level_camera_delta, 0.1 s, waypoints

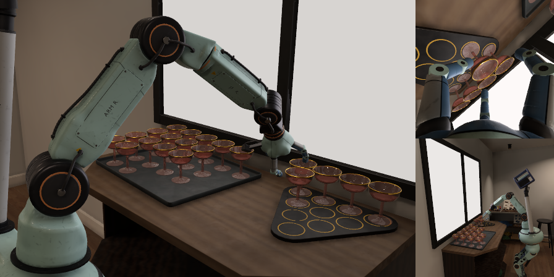R 237 426 1205, 30 80 52, 40 -60 70, 95, tips 0 -32 147, 58 33 147, -58 34 147. Base. Camera 581, 0 28 96, 100 -2 0

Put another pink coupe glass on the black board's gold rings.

R440490580504491499501t500500500i499499500m500500500 B500500500
